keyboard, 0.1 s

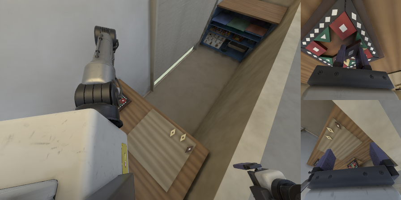R 328 424 -92, 0 100 0, 16 0 -99, 94. L -306 792 458, 0 100 0, 100 0 2, 30. Base. Camera 1668, 0 88 47, 100 0 0

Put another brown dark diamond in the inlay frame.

L> a3 f2 w2 x29
